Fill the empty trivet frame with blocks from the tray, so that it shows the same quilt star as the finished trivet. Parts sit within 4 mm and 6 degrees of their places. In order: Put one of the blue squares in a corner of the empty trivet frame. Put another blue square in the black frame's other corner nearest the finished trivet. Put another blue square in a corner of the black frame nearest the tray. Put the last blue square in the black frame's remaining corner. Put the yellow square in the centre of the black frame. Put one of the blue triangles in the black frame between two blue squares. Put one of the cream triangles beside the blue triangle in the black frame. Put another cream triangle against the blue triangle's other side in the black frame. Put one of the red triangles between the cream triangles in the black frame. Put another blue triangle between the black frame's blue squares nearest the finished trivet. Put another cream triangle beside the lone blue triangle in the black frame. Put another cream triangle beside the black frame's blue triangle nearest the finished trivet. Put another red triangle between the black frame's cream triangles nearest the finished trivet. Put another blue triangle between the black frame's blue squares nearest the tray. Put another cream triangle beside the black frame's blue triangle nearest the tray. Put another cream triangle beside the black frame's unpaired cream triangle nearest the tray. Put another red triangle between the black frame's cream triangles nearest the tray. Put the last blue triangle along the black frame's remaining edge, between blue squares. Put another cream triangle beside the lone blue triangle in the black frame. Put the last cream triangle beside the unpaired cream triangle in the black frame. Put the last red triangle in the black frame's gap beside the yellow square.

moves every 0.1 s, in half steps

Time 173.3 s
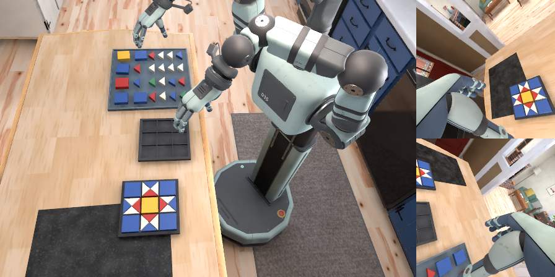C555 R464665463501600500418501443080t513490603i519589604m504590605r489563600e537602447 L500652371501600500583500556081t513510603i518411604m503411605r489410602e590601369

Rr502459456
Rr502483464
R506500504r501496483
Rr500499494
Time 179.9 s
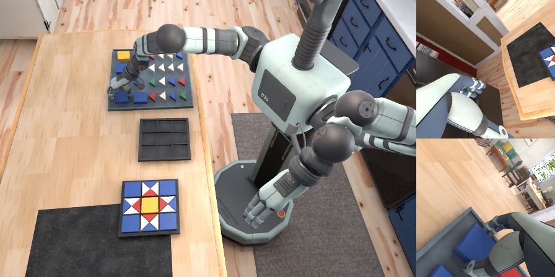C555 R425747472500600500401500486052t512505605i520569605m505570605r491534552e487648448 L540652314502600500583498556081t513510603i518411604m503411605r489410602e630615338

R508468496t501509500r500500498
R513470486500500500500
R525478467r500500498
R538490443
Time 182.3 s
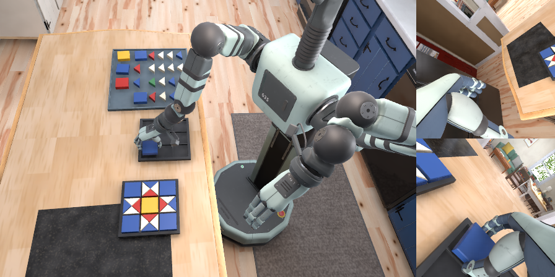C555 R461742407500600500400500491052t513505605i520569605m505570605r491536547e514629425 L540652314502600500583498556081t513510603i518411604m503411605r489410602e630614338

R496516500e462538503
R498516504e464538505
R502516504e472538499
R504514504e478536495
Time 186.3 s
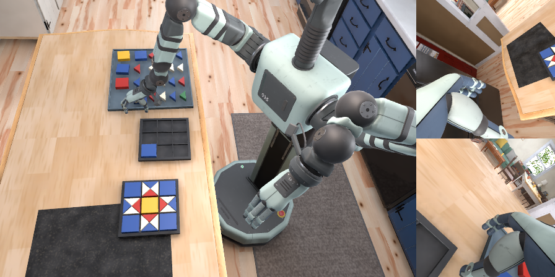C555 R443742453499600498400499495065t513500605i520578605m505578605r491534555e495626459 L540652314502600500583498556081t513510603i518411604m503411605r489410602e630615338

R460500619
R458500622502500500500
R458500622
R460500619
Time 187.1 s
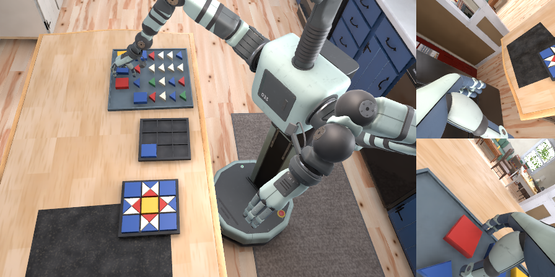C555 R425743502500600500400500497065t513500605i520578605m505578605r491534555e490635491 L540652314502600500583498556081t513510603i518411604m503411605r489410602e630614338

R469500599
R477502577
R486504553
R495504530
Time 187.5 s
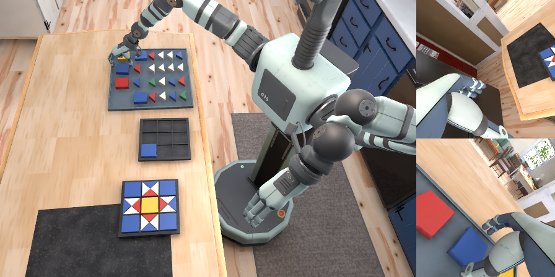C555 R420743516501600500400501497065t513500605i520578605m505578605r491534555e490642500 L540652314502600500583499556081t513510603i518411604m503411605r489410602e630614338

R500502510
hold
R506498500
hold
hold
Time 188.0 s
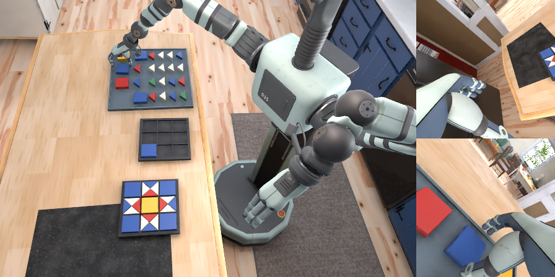C555 R420744517500600500400500497065t513500605i520578605m505578605r491534555e490643501 L540652314502600500583498556081t513510603i518411604m503411605r489410602e630614338

hold
R506506496
R508512494
R508514496
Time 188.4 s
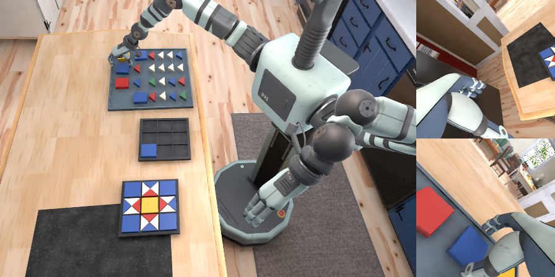C555 R420745517500600500400500497065t513500605i520578605m505578605r491534555e490644501 L540652314502600500583499556081t513510603i518411604m503411605r489410602e630614338

R506514500
R506512502500498500500
R506510502
R504504500
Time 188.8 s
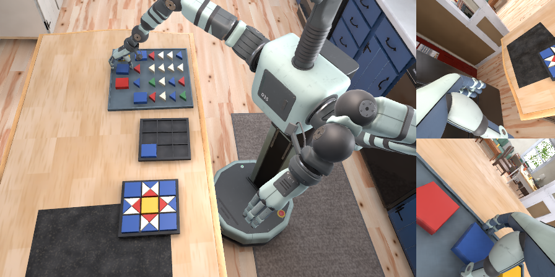C555 R420748517500600500400500497065t513500605i520578605m505578605r491534555e489647502 L540652314502600500583498556081t513510603i518411604m503411605r489410602e630614338

R504500500
hold
hold
Rt500503500i500496500m500496500
Rt500505500i500495500m500495500
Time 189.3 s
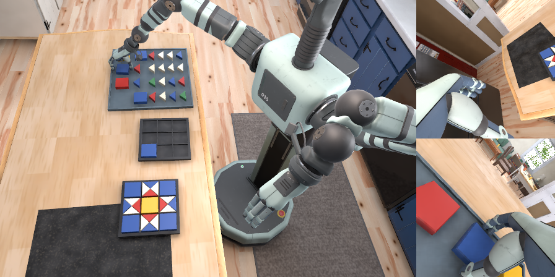C555 R420749516500600500400500497065t513500605i520578605m505578605r491534555e489647502 L540652314502600500583498556081t513510603i518411604m503411605r489410602e630614338

Ri500495500m500495500
Rt500505500i500495500m500495500
Rt500505500i500495500m500495500
Ri500495500m500495500
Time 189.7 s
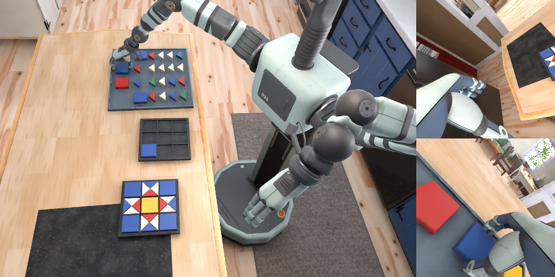C555 R420749516500600500400500497053t513505605i520571605m505571605r491534555e489647502 L540652314502600500583498556081t513510603i518411604m503411605r489410602e630614338

Rt500502500i499499500m500499500
Rt500507500i499498500m500498500r500500499
Rt500510500i499497500m500497500r500500497
Ri500496500
R506494500t500510500i500495500m500495500
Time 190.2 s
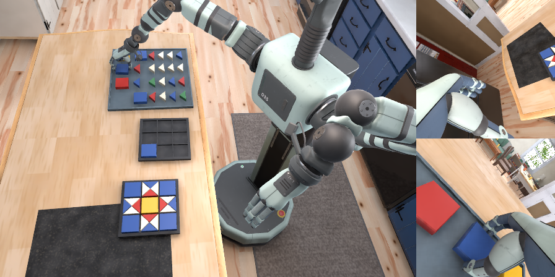C555 R420749516500600500400500497052t513506605i520571605m505571605r492534552e489647502 L540652314502600500583498556081t513510603i518411604m503411605r489410602e630614338

R506486500m500495499r500500498
R506476500r500500498
R506468500r500500498
R508466494
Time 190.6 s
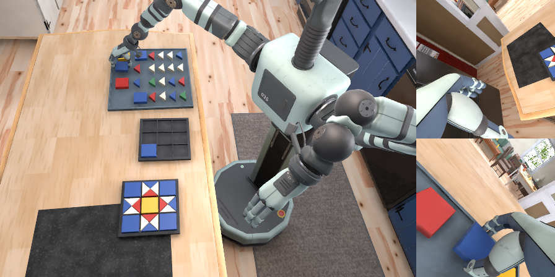C555 R420744516500600500400500497052t513506605i520571605m505571605r492534550e490644501 L540652314502600500583498556081t513510603i518411604m503411605r489410602e630614338

R513466486r500501498
R523474465
R534486443
R545494420r500501498
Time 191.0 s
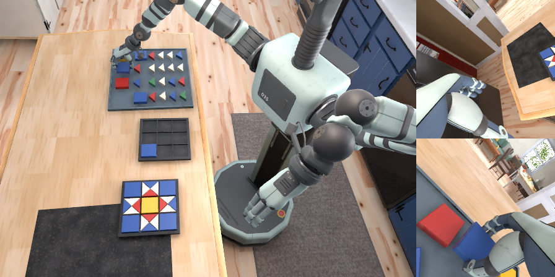C555 R425740507500600500400500497052t513506605i520571605m505571605r491535549e491636496 L540652314502600500583499556081t513510603i518411604m503411605r489410602e630614338

R553498406502498500500
R559498400
R562500396500498500500
R566500398
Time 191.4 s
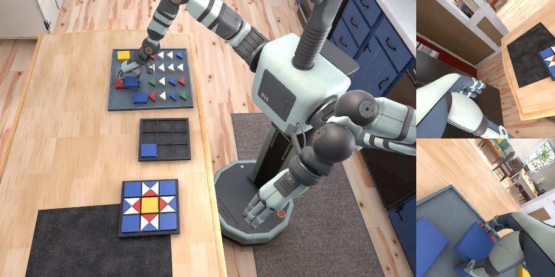C555 R434740488500600500400500496052t513506605i520571605m505571605r491536547e493628484 L540652314502600500583498556081t513510603i518411604m503411605r489410602e630614338

R568500398500498500500
R569500400
R569502400500498498500
R571502399
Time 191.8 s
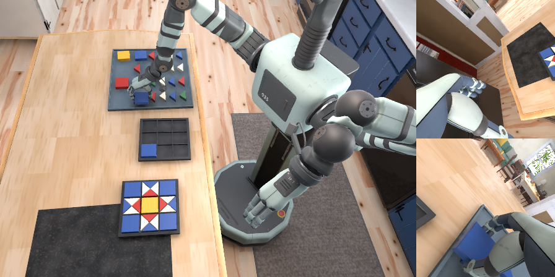C555 R450740463500600500400500495052t513506605i520571605m505571605r491536547e496623469 L540652314502600500583498556081t513510603i518411604m503411605r489410602e630614338

R573500399500498500500
R577502399500496500500
R577502401
R577502401
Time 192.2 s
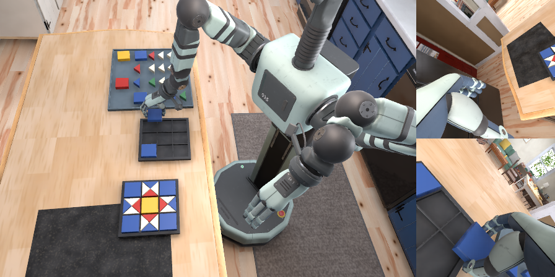C555 R465740441500600501400500492052t513506605i520570605m505571605r491536547e504622446 L540652314502600500583498556081t513510603i518411604m503411605r489410602e630614338

R581502399 L506494506
R585504399500500500500e549522418
R585504401e521522457
R577506411498500500500e497524478
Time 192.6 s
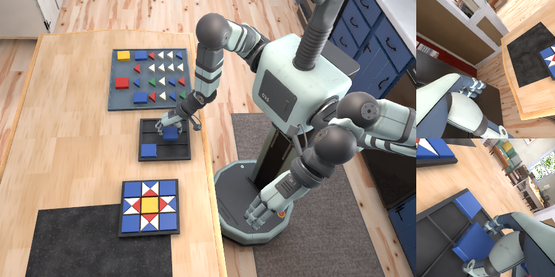C555 R482740419500600501400500492052t513506605i520570605m505571605r491536547e517623428 L541652313502600500583498556081t513510603i518411604m503411605r489410602e630614338

R567508424e487530482
R552508444e480532489
R535510467500500500500e474530493
R519510483e474526497
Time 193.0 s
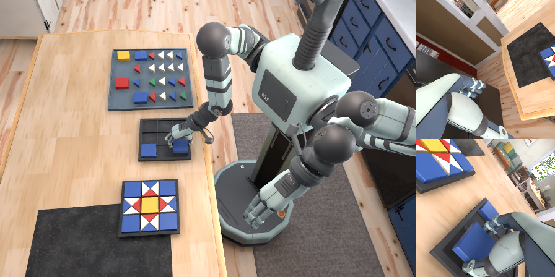C555 R490741409499600501400500492052t513506605i520570605m505571605r491536547e518627424 L540652314502600500583498556081t513510603i518411604m503411605r489410602e630614338

R510510496
R506506502
hold
hold
R502506504498500498500
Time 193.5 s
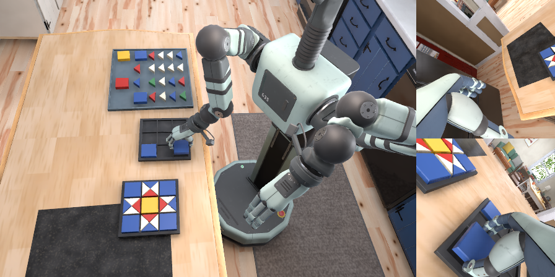C555 R491742408499600501400500492052t513506605i520570605m505571605r491536547e517629423 L540652314502600500583498556081t513510603i518411604m503411605r489410602e630614338

R502512504496502498500
R502516504
R504516504t502509500r500501500
R504514504
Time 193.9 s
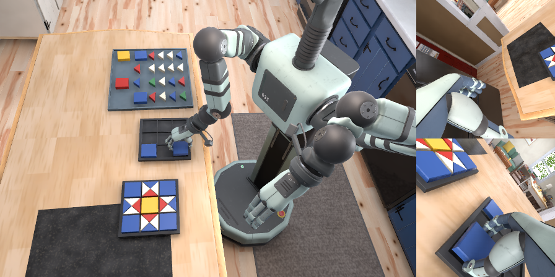C555 R490744408500600499400500492052t513506605i520570605m505570605r491536547e515631422 L540652314502600500583498556081t513510603i518411604m503411605r489410602e630614338

R506512504
R506512504e470522507
R506512504t499510500e466524511
hold
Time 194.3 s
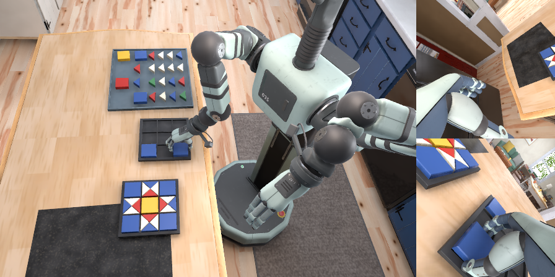C555 R490747408500600499400500492052t514506605i520571605m505570605r491537547e514633422 L540652314502600500583498556081t513510603i518411604m503411605r489410602e630614338

hold
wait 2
Rt500507500i500497500m500497500
Rt500502500i500499500m500499500
Rt500499500i500501500m500501500
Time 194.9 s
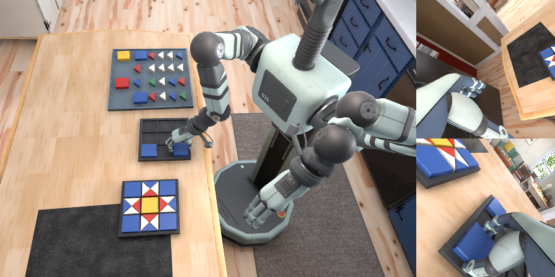C555 R490747408500600499400500492053t513505605i520571605m505571605r491537547e513634422 L540652314502600500583498556081t513510603i518411604m503411605r489410602e630614338

hold
Rt500499500i500501500m500501500
Ri500501500m500501500
Rt500497500i500503500m500503500
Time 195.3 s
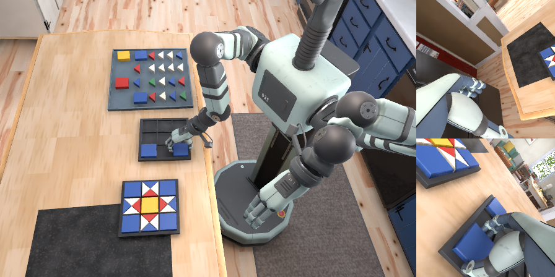C555 R490747408500600499400500492055t513504605i520572605m505572605r491537547e513634422 L540652314502600500583498556081t513510603i518411604m503411605r489410602e630614338

Rt500495500i500507500m500507500r500499502
Rr500498505
Rt500498500r500498506
Rr500499505
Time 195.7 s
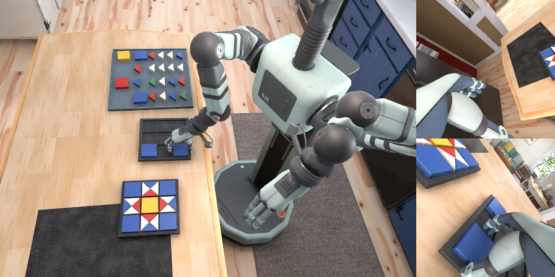C555 R490747408500600499400500492067t513499605i520579605m505579605r492534552e513634422 L540652314502600500583498556081t513510603i518411604m503411605r489410602e630614338

R506498504r500499504
R506492504
R504486504
R504482506500502500500
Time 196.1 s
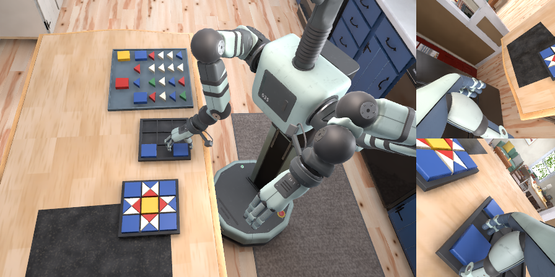C555 R490745408500600499400500492067t513499605i520579605m505579605r492534555e514632423 L540652314502600500583498556081t513510603i518411604m503411605r489410602e630614338

R499484516500508500500
R489490528500518500500
R472496551500532500500
R456500570500546500500
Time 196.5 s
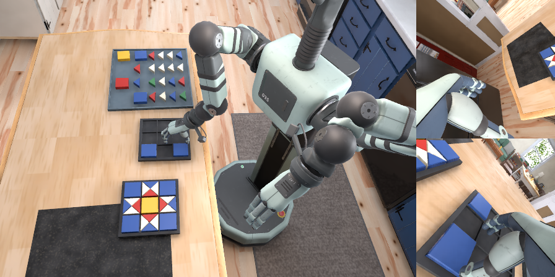C555 R485742415500600499400500509067t513499605i520579605m505579605r492534555e512629427 L540652314502600500583498556081t513510603i518411604m503411605r489410602e630614338

R445502588500558500500
R437502600500566500500
R434502604500568500500
R432502606500568500500e440524562
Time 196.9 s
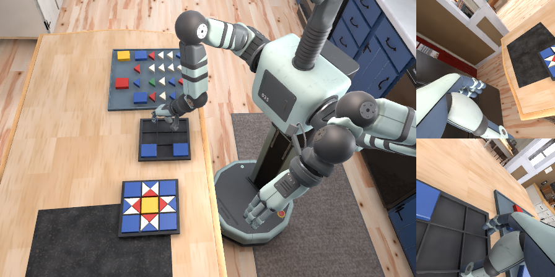C555 R471742436500600499416501554067t513499605i520579605m505579605r492534555e503629438 L540652314502600500583498556081t513510603i518411604m503411605r489410602e630615338

R432502606500570500500e444528562
R432502606502570500500e450534556
R432502606502568500500
R434500604502568502500
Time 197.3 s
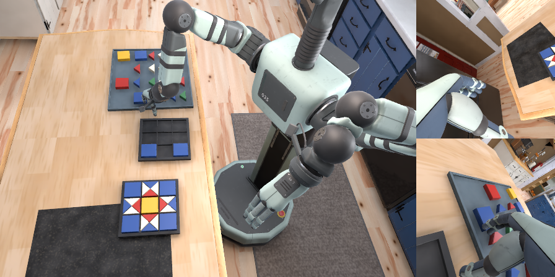C555 R458742455500600500447501585067t513499605i520579605m505579605r492534555e493631453 L540652314502600500583498556081t513510603i518411604m503411605r489410602e630615338

R439500594502562502500
R449502582502552502500
R466504559500536502500
R479504539500524500500
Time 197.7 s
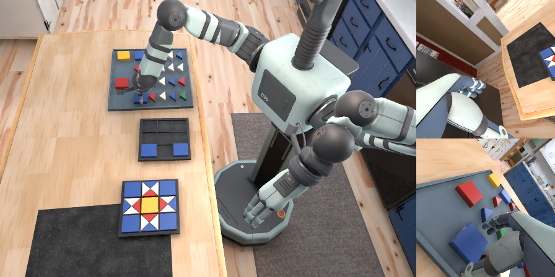C555 R446743472500600500485500599067t513499605i520579605m505579605r492534555e488636462 L540652314502600500583498556081t513510603i518411604m503411605r489410602e630615338

R493504520
R500504510502504502500
hold
hold
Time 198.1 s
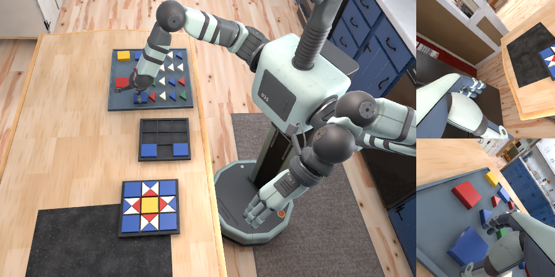C555 R445744474499600500489500599067t513499605i520579605m505579605r492534555e487638463 L540652314502600500583498556081t513510603i518411604m503411605r489410602e630615338

R504500504500500500500
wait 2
R504506506500498500500
R506512504
R506516504
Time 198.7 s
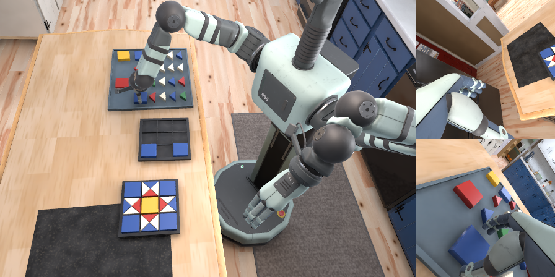C555 R445745473500600500488500599067t513499605i520579605m505579605r492534555e487639463 L540652314502600500583498556081t513510603i518411604m503411605r489410602e630615338

R504516504
R502514506
R504512506
hold
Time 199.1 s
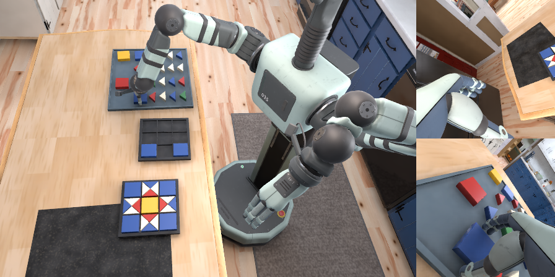C555 R445748473500600500488500599067t513499605i520579605m505579605r492534555e486641462 L540652314502600500583498556081t513510603i518411604m503411605r489410602e630615338

R504502506
hold
hold
Rt500502500i500497500m500496500
Rt500504500i500495500m500495500
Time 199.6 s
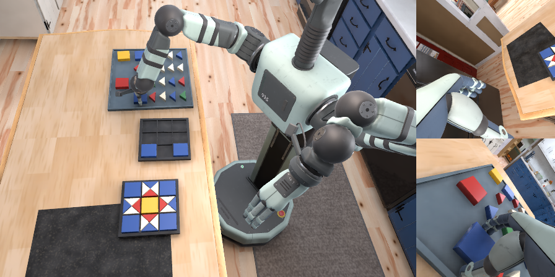C555 R445748473500600500488500599064t513500605i520577605m505577605r492534555e486642462 L540652314502600500583498556081t513510603i518411604m503411605r489410602e630615338

Rm500495500
Rt500504500i500495500m500495500
Rt500503500i500495500m500495500
Rt500504500i500495500m500495500
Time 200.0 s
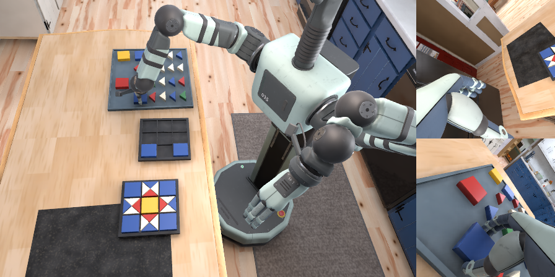C555 R445748473500600500488500599055t513504605i520572605m505572605r492534555e486642462 L540652314502600500583498556081t513510603i518411604m503411605r489410602e630615338

Rt499500500i500495500m500495500
Rt500501500i500499500m500499500
Rt500507500i499498500m500498500r500500499
Rt501511500r500500497
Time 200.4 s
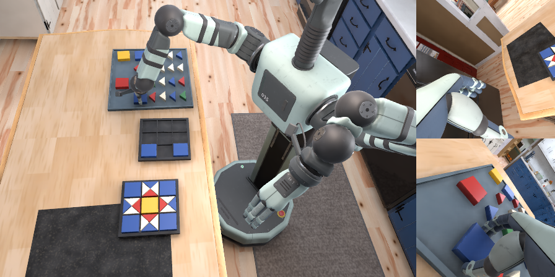C555 R445748473500600500488500599053t513504605i520570605m505570605r492534555e486642462 L540652314502600500583498556081t513510603i518411604m503411605r489410602e630615338

R504496504
R504490504i500495500m500496499
R504480506t500508500m500495499r500500498
R504472506r500500498
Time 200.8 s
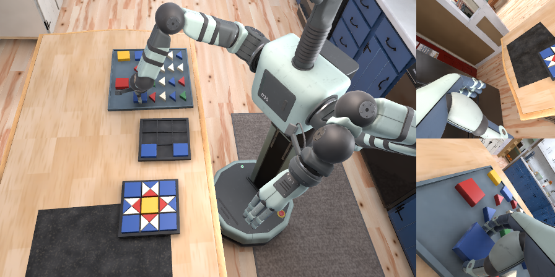C555 R445746473500600500488500599052t513505605i520570606m505570605r492534552e486640462 L540652314502600500583498556081t513510603i518411604m503411605r489410602e630615338

R508468498r500500498
R511470484
R521478459502502498500r500501498
R530488433
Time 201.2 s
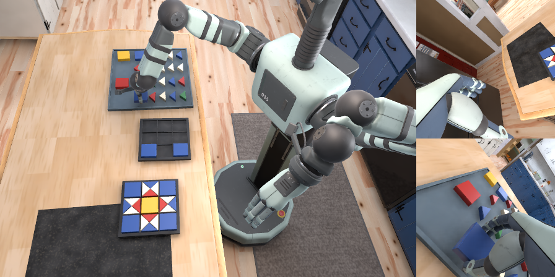C555 R448740467500600500488500599052t513505605i520570606m505570605r492534549e489636460 L540652314502600500583498556081t513510603i518411604m503411605r489410602e630615338

R537496409500504500500
R544500394500504500500r500501498
R544504398502504500500
R541506411502504500500
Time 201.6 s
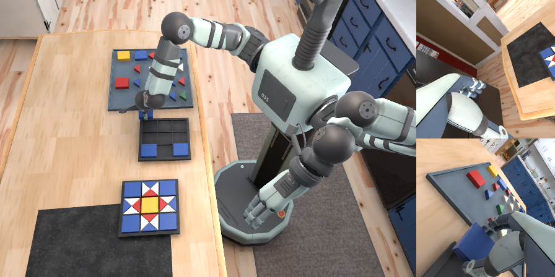C555 R456740445500600501490499600052t513505605i520570606m505570605r492535547e492637447 L540652314502600500583498556081t513510603i518411604m503411605r489410602e630614338

R532508437500504500500
R521510463
R512510488
R506508502
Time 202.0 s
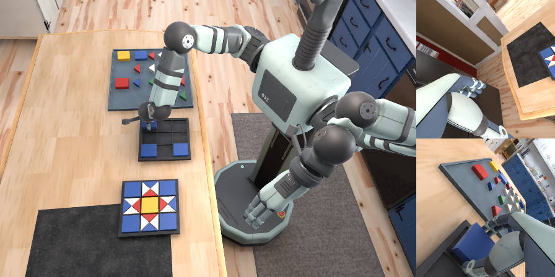C555 R459742436500600500492500600052t513505605i520570606m505570605r492535547e494640440 L540653314502600500583498556081t513510603i518411604m503411605r489410602e630615338

hold
R502502510
hold
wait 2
R504506510500502500500
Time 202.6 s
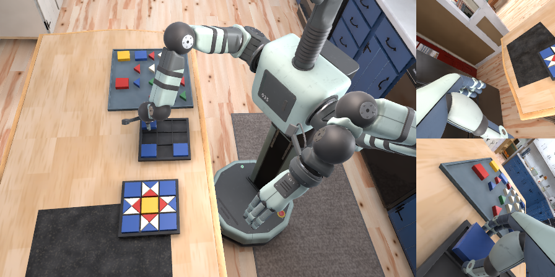C555 R459742436500600500491500600052t513505605i520570606m505570605r492535547e494640440 L540652314502600500583498556081t513510603i518411604m503411605r489410602e630615338

R504512512500502502500
R504514512
R504514510500502502500
R504514508
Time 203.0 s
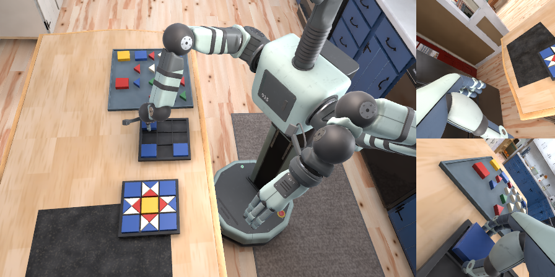C555 R459744437499600500492500600052t513505605i520570606m505570605r492535547e493641440 L540652314502600500583498556081t513510603i518411604m503411605r489410602e630615338

R506512506
R504510506
R504510508
hold
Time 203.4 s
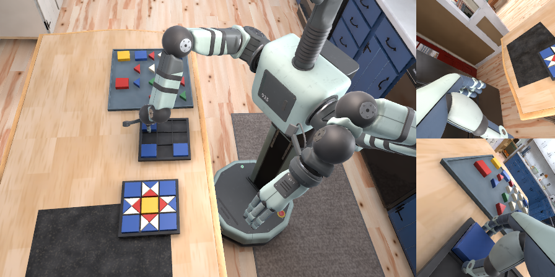C555 R459746437499600500492500600052t513505605i520570606m505570605r492535547e493643439 L540652314502600500583498556081t513510603i518411604m503411605r489410602e630615338

hold
hold
Rt500504500i500498500m500498500
Rt500501500i500500501m500499500
Rt500499500i500501500m500501500
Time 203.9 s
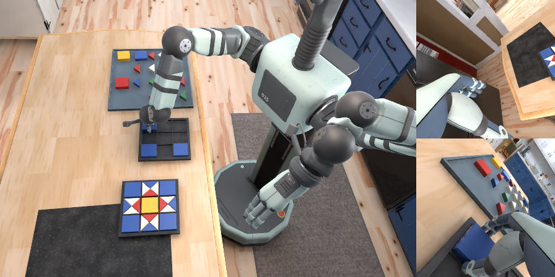C555 R459747437499600500492500600053t513504605i520571606m505570605r492535547e493643440 L540652314502600500583498556081t513510603i518411604m503411605r489410602e630615338

hold
Rt500499500i500501499m500501500
Rt500499500i500502500m500502500
Rt500495500i500505500m500505500
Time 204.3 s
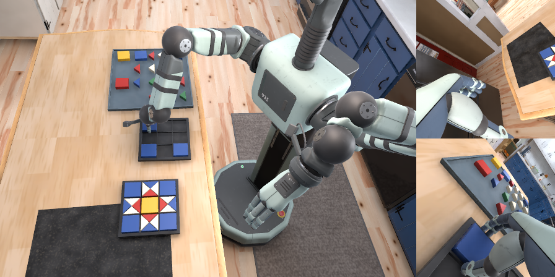C555 R459747437499600500492500600056t513503605i520572605m505572605r492535547e493643440 L540652314502600500583498556081t513510603i518411604m503411605r489410602e630615338

Rt500495500i500507500m500507500r500499504
Rt500497500m500506500
Rr500500505
R504500506t500501500r500499505
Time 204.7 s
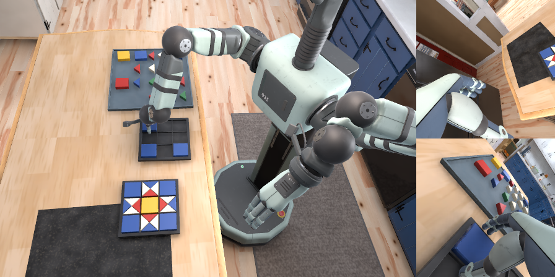C555 R459747437499600500492500600067t513499605i520578605m505579605r492534551e493643440 L540652314502600500583498556081t513510603i518411604m503411605r489410602e630615338

R504494506
R504488508
R504482510r500500501
R503482516
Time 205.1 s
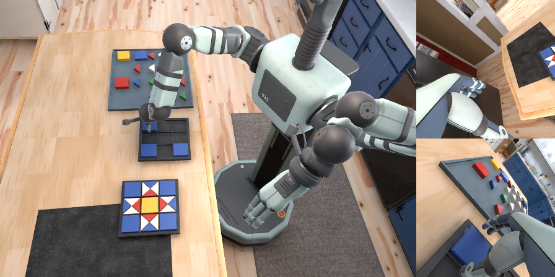C555 R459743437499600500492500600066t513500605i520579605m505579605r492533555e493641440 L540653314502600500583498556081t513510603i518411604m503411605r489410602e630615338

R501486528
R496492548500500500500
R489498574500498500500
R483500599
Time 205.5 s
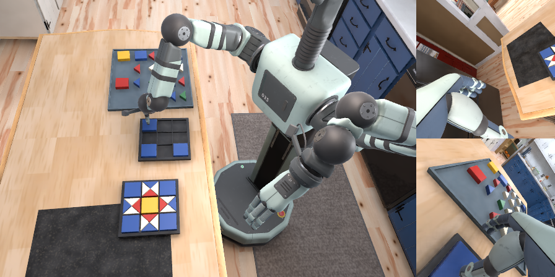C555 R456742447499600499491501600066t513500605i520579605m505579605r492534555e492638446 L540653314502600501583498556081t513510603i518411604m503411605r489410602e630615338

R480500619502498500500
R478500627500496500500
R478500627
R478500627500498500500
